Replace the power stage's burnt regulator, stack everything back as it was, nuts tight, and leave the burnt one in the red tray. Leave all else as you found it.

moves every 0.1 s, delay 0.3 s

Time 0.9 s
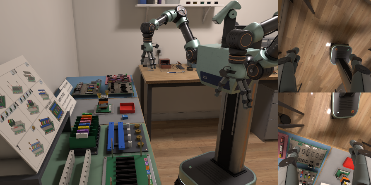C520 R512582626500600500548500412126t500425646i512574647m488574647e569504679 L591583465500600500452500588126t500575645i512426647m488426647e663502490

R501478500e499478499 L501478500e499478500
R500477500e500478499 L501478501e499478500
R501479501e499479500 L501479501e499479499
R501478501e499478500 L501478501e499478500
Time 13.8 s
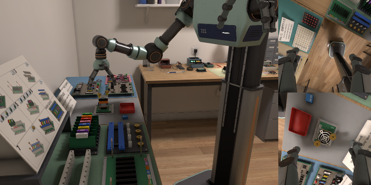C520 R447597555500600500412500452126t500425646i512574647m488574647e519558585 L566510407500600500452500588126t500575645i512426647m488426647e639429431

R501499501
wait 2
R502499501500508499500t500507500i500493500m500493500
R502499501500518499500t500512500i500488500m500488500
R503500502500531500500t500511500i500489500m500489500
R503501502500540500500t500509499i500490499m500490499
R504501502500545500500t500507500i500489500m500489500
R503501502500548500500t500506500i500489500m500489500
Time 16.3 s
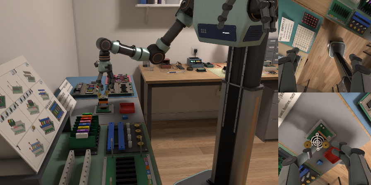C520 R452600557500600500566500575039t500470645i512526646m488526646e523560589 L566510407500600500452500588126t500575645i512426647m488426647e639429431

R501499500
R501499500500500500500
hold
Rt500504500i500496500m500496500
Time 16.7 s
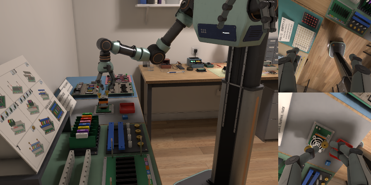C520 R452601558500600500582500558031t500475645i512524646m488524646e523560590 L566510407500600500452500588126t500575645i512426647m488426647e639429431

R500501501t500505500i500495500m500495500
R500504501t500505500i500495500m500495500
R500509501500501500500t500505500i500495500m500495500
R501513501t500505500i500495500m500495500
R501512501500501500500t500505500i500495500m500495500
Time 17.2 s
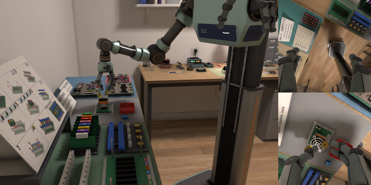C520 R452601558500600500582500558032t500475645i512524647m488524647e523560589 L566510407500600500452500588126t500575645i512426647m488426647e639429431

R501507500t500505500i500495500m500495500
R501503500t500505500i500495500m500495500
Rt500502500i500495500m500495500
R501499501t500499500i500499500m500495500
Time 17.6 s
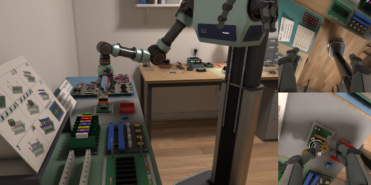C520 R452606558501600500582500557020t500481645i512518647m488518647e524561589 L566510407500600500452500588126t500575645i512426647m488426647e639429431

Rt500506497i500496498m500496498
Rt500518492i500488495m500489495
Rt500526487i500482492m500483492
Rt500520491i500486494m500487494
Ri500486494m500486494
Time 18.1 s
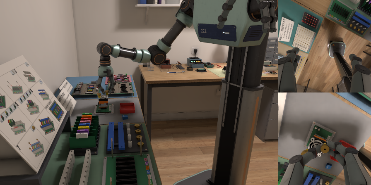C520 R452607558500600500583500556015t500482646i512515647m488514647e524561589 L566510407500600500452500588126t500575645i512426647m488426647e639429431

Rt500521490i500484493m500485493
Rt500522489i500483493m500483493
Rt500523488i500483492m500483492
R501499501500496500500t500526486i500481491m500481491
R501499501500490500500i500480491m500480491
R501498501500483500500
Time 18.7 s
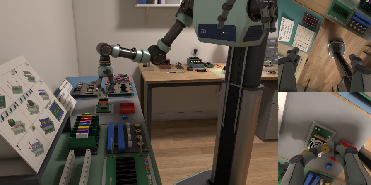C520 R452607557500600500582500557011t500485645i512513646m488513646e524561589 L566510407500600500452500588126t500575645i512426647m488426647e639429431

R502498501500478501500
R502498501500470501500
R502498501500463500500
R502498501500453500500
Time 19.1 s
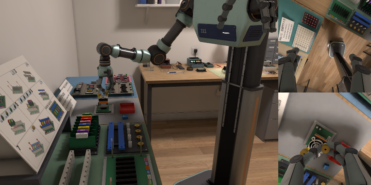C520 R452607557501600500574499567010t500485645i512513646m488512646e524561589 L566510407500600500452500588126t500575645i512426647m488426647e639429431

R502498501500445500500
R502498501500441500500
R502498501500440500500
R502498501499440500500
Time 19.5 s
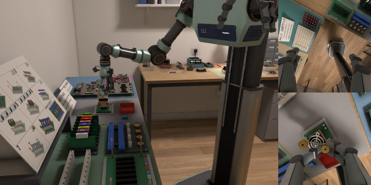C520 R452607557500600500531500595010t500485645i512513646m488512646e525562589 L566510407500600500452500588126t500575645i512426647m488426647e639429431

R502498502499440500500
R502498502500441500500
R502498502500441500500
R502498502500440500500
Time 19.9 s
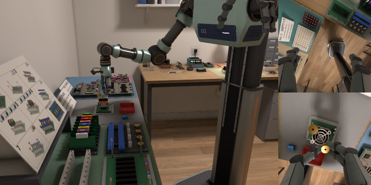C520 R453607557500600500449500586010t500485645i512513646m488512646e525562589 L566510407500600500452500588126t500575645i512426647m488426647e639429431

R501499502500441500500
R501498502500439500500
R501498502500439500500
R501499502499440500500
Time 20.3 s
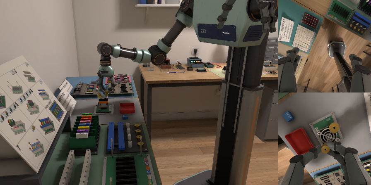C520 R453607558500600500402500519010t500486645i512513646m488513646e525562589 L566510407500600500452500588126t500575645i512426647m488426647e639429431

R500498502499441500500
R500498501500440500500
R500498501500440501500
R500498501500440501500
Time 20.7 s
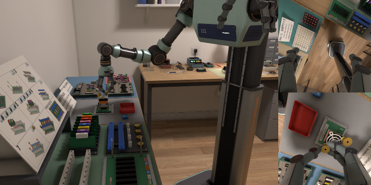C520 R453607558500600500422500437010t500486644i512513646m488513646e525562590 L566510407500600500452500588126t500575645i512426647m488426647e639429431

R500499501500439500500
R500498500501439500500
R501498500500441500500
R501499500500441500500
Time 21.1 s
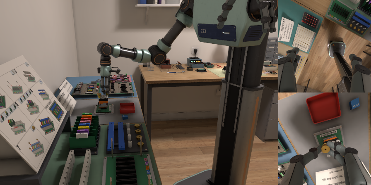C520 R452607558500600500496500400010t500486644i512513646m488513646e525561590 L566510407500600500452500588126t500575645i512426647m488426647e639429431

R501499500500440500500
R501498500500440501500
R501498500500442501500
R501498500500448500500
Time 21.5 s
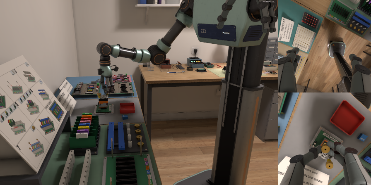C520 R452607558501600500573500432010t500486644i512513646m488513646e524561589 L566510407500600500452500588126t500575645i512426647m488426647e639429431

R501498500500458500500
R502499501500476500500
R502499501500491501500
hold
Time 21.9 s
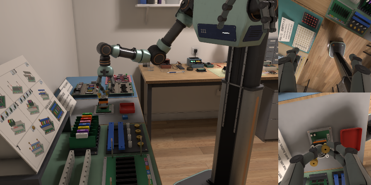C520 R452607558500600500600500507010t500486645i512513646m488513646e524561589 L566510407500600500452500588126t500575645i512426647m488426647e639429431

R501498501500500500500
hold
hold
Rt500520491i500485494m500484493
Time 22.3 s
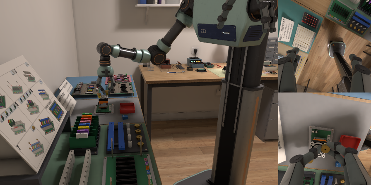C520 R452607558500600500596500528010t500486645i512513646m488513646e524561589 L566510407500600500452500588126t500575645i512426647m488426647e639429431

R501499501500502500500t500507497i500495498m500495498
Rt500499500i500501500m500501500
R501499501500505500500t500498500i500502500m500502500
R501499501500517500500t500497500i500503500m500503500
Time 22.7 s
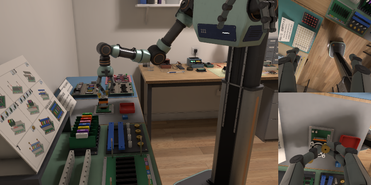C520 R452607558501600500596499528011t500485645i512513646m488513646e524561589 L566510407500600500452500588126t500575645i512426647m488426647e639429431

R501499501500531500500t500497500i500504500m500504500
R501499502500545500500t500495500i500506500m500506500
R501499502500554500500t500497500i500504500
R501499501500558500500m500503500
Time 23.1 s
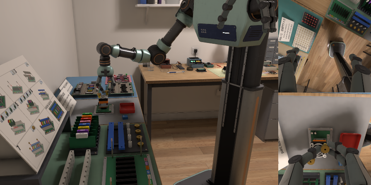C520 R452606558501600500599499510017t500482645i512516646m488516646e524561589 L566510407500600500452500588126t500575645i512426647m488426647e639429431

R501499501500560500500
R502499501500559500500
R502499501500559500500
R502499501500559500500
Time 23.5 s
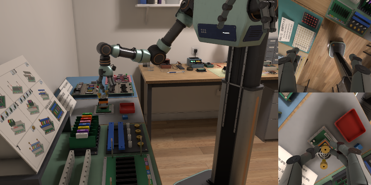C520 R452606558501600500578499438025t500478645i512520646m488521647e524561589 L566510407500600500452500588126t500575645i512426647m488426647e639429431

R502499501500560500500
R502499501500560500500
R502499501500559500500
R502499500500560500500
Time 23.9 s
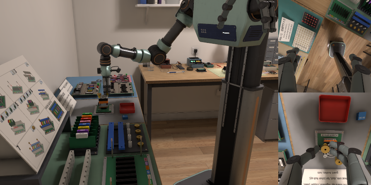C520 R453606558500600500505500400025t500478645i512520646m488521647e524561590 L566510407500600500452500588126t500575645i512426647m488426647e639429431

R501499500500559500500
R501499499500560500500
R501498500500560500500
R502499500500561500500
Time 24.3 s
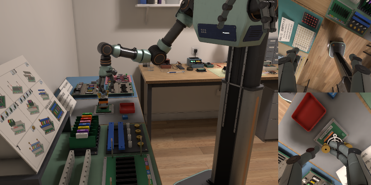C520 R453606558500600500429500430025t500478645i512520646m488521647e525562590 L566510407500600500452500588126t500575645i512426647m488426647e639429431

R501499500500561500500
R501499499500559500500
R500499499500559500500
R500499500500560500500
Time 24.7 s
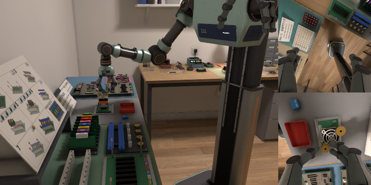C520 R453606558500600500400500509025t500478645i512520646m488521647e525562589 L566510407500600500452500588126t500575645i512426647m488426647e639429431

R500499500500559500500
R500499500500560500500
R500499500500559500500
R500499500500559500500
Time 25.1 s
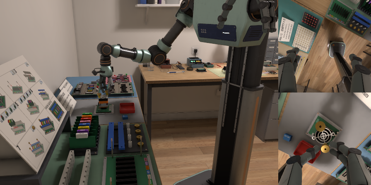C520 R453606558500600500441500581025t500478645i512520646m488521647e525562589 L566510407500600500452500588126t500575645i512426647m488426647e639429431

R500499501500559500500
R500499501500559500500
R500498501500552500500
R500498501500544500500
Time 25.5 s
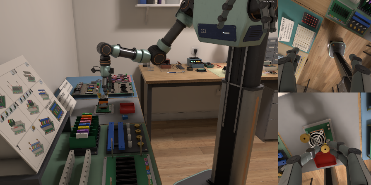C520 R452606557501600500523500597025t500478645i512520646m488521647e524561589 L566510407500600500452500588126t500575645i512426647m488426647e639429431

R500499501500528500500
hold
hold
hold
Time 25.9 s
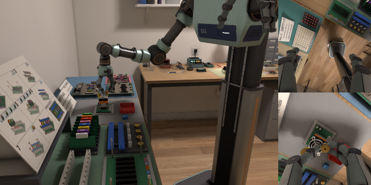C520 R452606558501600500580500560025t500478645i512520646m488521647e524561589 L566510407500600500452500588126t500575645i512426647m488426647e639429431

Rt500504500i500496500m500495500
hold
R501499500500498500500t500504500i500496500m500495500
R501499500500495500500t500504500i500496500m500495500
R501499501500483501500t500504500i500496500m500495500
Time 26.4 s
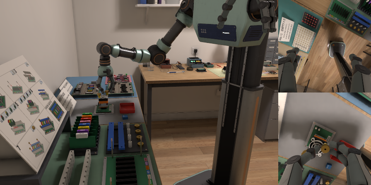C520 R452606558501600500583500557022t500480645i512519646m488519647e524561589 L566510407500600500452500588126t500575645i512426647m488426647e639429431

R502499501500469501500t500499500i500496500m500495500
R502499500500456500500t500502499i500498499m500498499
R502499500500448500500t500507497i500496498m500496498
R501499500500442500500t500512496i500494497m500494497
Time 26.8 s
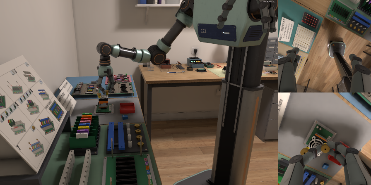C520 R452606558500600500571500570015t500483646i512515647m488515647e524561589 L566510407500600500452500588126t500575645i512426647m488426647e639429431

R501499501500442500500i500493497
R501499501500442500500i500492497m500493497
R502499501500442500500
R502498501499443500500
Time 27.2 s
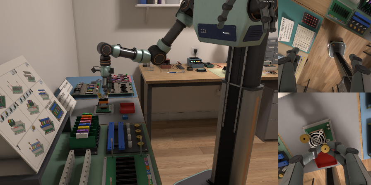C520 R453606557500600500505500600013t500484645i512515646m488513646e524561589 L566510407500600500452500588126t500575645i512426647m488426647e639429431

R501499501499442500500
R501499501500441501500t500506498i500495499m500495499
R501498501500442501500t500508497i500494498m500495498
R501499501500443500500i500493498m500494498
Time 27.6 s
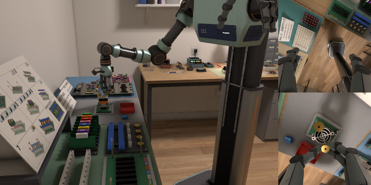C520 R453606558501600500430501571012t500485645i512515646m488513646e525562589 L566510407500600500452500588126t500575645i512426647m488426647e639429431

R501499501500443500500
R501499501500442500500
R501499501500443500500t500510496i500492497m500493497
R501499501500442500500
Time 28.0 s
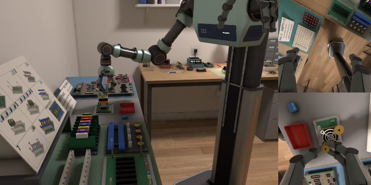C520 R453606558500600500400500496013t500484645i512515646m488514646e525562589 L566510407500600500452500588126t500575645i512426647m488426647e639429431

R501499501500442500500
R501499501500442500500
R501499501500443500500
R501498501500443500500
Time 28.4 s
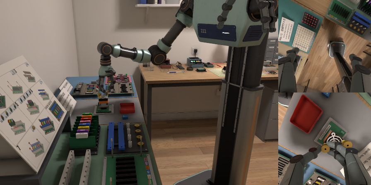C520 R453606558500600500435500424012t500485645i512515646m488514646e525562590 L566510407500600500452500588126t500575645i512426647m488426647e639429431

R501498501500442500500
R501499500500442500500
R501499500500441500500
R501499500500443500500
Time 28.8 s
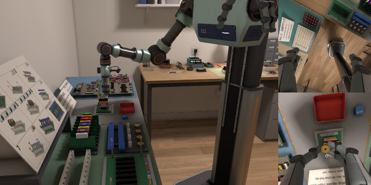C520 R452606558500600500512500401012t500485645i512515646m488514646e524561590 L566510407500600500452500588126t500575645i512426647m488426647e639429431

R501499500500442500500
R501498500500442501500
R501498500500443501500
R501499501500449500500
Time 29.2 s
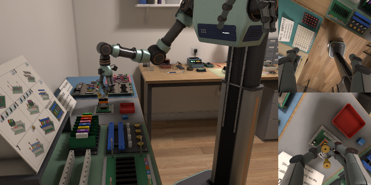C520 R452606558500600500581499442012t500485645i512515646m488513646e524561589 L566510407500600500452500588126t500575645i512426647m488426647e639429431

R501499501500459500500
R501499501500476500500
hold
hold
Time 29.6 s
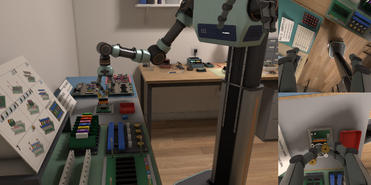C520 R452606558501600500599500514012t500485645i512515646m488514646e524561589 L566510407500600500452500588126t500575645i512426647m488426647e639429431

hold
Rt500505498i500496499m500497499
R501499501500502500500t500499500i500499500m500499500
R501499501500506500500t500498500i500502500m500502500
R501499501500512500500t500498500i500503500m500503500
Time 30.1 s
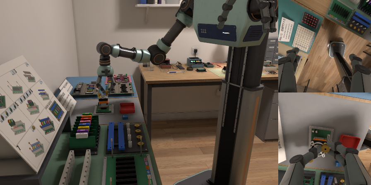C520 R452606558501600500596500528012t500485645i512515646m488514646e524561589 L566510407500600500452500588126t500575645i512426647m488426647e639429431

R501499502500524500500t500497500i500504500m500504500
R501499502500537500500t500497500i500504500m500504500
R501499501500548500500
R501499501500554500500m500503500
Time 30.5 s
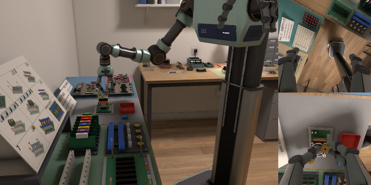C520 R452606558501600500599499516017t500482645i512517646m488516646e524561589 L566510407500600500452500588126t500575645i512426647m488426647e639429431

R501499501500558500500t500499500i500501500
R501499501500559500500t500499500i500501500
R501499501500558500500
R502499502500558500500
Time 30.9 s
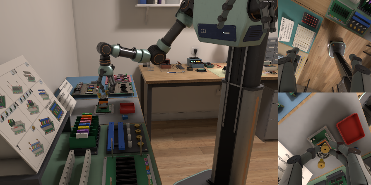C520 R452606558500600500585500448023t500479645i512520646m488520646e524561589 L566510407500600500452500588126t500575645i512426647m488426647e639429431

R502499501500559500500
R502499501500558500500
R502499500500558500500
R502499500500559500500
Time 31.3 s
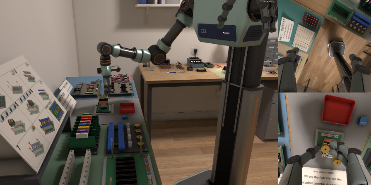C520 R452606558500600500519500402025t500478645i512521646m488520646e524561590 L566510407500600500452500588126t500575645i512426647m488426647e639429431

R502499500500558500500
R502499500500559500500
R502499500500559500500
R501499500499559500500
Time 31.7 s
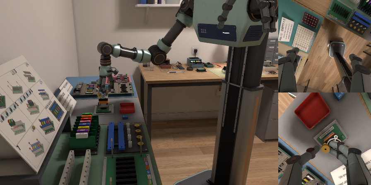C520 R453606558500600500440500420025t500478645i512521646m488520646e525562590 L566510407500600500452500588126t500575645i512426647m488426647e639429431

R501499500499559500500
R501499500500559500500
R501499499500558500500
R500499499500558500500
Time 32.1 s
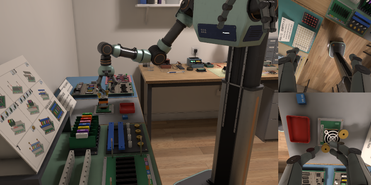C520 R453606558500600500400500492025t500478645i512521646m488520646e525562590 L566510407500600500452500588126t500575645i512426647m488426647e639429431

R500499500500558500500
R500499500500559500500
R500499500500558500500
R500499500500560500500
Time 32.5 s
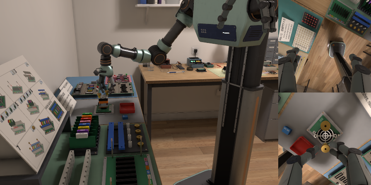C520 R453606558500600500427500569025t500478645i512521646m488520646e525562589 L566510407500600500452500588126t500575645i512426647m488426647e639429431

R500499500500560500500
R500499501500561500500
R500499501500559500500
R500499501500551500500
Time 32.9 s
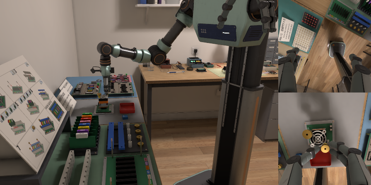C520 R453606557500600500503500600025t500478645i512521646m488520646e524561589 L566510407500600500452500588126t500575645i512426647m488426647e639429431

R500499501500543500500
R500499501500527500500
hold
hold
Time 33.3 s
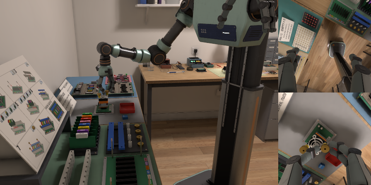C520 R452606557500600500573500569025t500478645i512521646m488520646e524561589 L566510407500600500452500588126t500575645i512426647m488426647e639429431

hold
Rt500505500i500495500m500495500
R501499501500499500500
R501499501500498500500
R501499501500495500500t500505500i500495500m500495500
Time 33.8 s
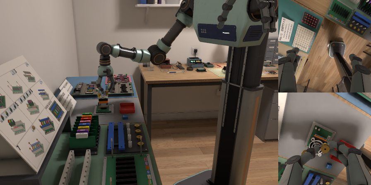C520 R452606558500600500583499556025t500478645i512521646m488520646e524561589 L566510407500600500452500588126t500575645i512426647m488426647e639429431

R501499500500483500500t500499500i500495500m500495500
R501499500500469500500t500499500i500495500m500499500
R502499500499455500500t500504499i500499499m500498499
R501499500499447501500t500509497i500496498m500496498
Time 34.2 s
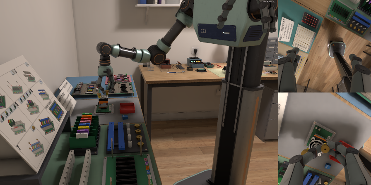C520 R452606558501600500579499561015t500483646i512515647m488515647e524561589 L566510407500600500452500588126t500575645i512426647m488426647e639429431

R501499500500442501500t500512496i500494497m500494498
R502499500500442500500t500511496i500492497m500494498
R502499501500442500500m500493497
R502499501500443500500i500492497
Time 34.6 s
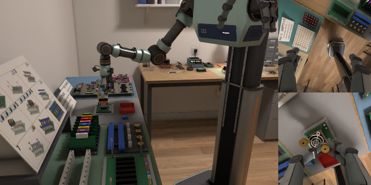C520 R452606557500600500525500597013t500484645i512515647m488514646e524561589 L566510407500600500452500588126t500575645i512426647m488426647e639429431

R502499501500442500500
R502499501500443500500
R501499502499443500500
R501499502499441500500
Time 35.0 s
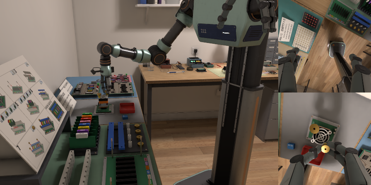C520 R453606557500600500445500584012t500485645i512514646m488514646e524562589 L566510407500600500452500588126t500575645i512426647m488426647e639429431

R501499502500442500500
R501499502500442501500
R501499501500443501500
R501499502500443500500
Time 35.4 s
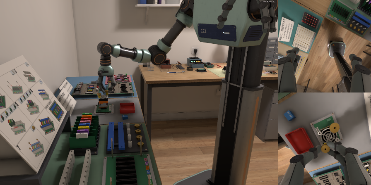C520 R453606558501600500401501516012t500485645i512514646m488514646e525561589 L566510407500600500452500588126t500575645i512426647m488426647e639429431

R500499501500443500500
R500499501500442500500
R500499501500442500500
R500499501500442500500
